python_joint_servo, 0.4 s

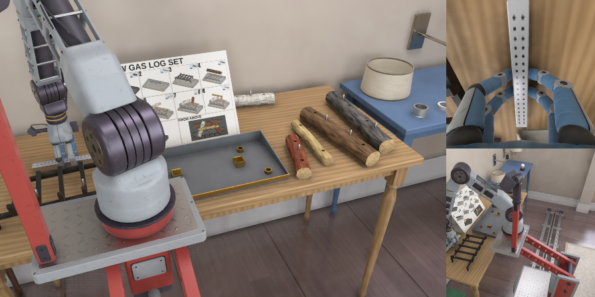R joints -21 44 117 0 19 23, 730 170 17, -1 0 -100, 100 -5 -1, 20, tips 18 -18 146, 18 18 146, -18 18 146, -18 -18 146. Torso joints 417. Base. Camera -415 19 750, 79 -25 -56, -32 -95 -2
arm.servo_j([-0.360, 0.774, 2.042, 0.004, 0.332, 0.406])
arm.gripper.move(0.020)
arm.move_thumb(0.018, -0.018, 0.146)
arm.move_index(0.018, 0.018, 0.146)
arm.move_middle(-0.018, 0.018, 0.146)
arm.move_ring(-0.018, -0.018, 0.146)
torso.move(0.417)
base.move(0.000, 0.000, 0.000)

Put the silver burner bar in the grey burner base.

arm.servo_j([-0.353, 0.709, 2.063, 0.004, 0.374, 0.401])
arm.gripper.move(0.004)
arm.move_thumb(0.018, 0.004, 0.135)
arm.move_index(0.018, -0.014, 0.129)
arm.move_middle(-0.018, -0.014, 0.129)
arm.move_ring(-0.018, 0.013, 0.129)
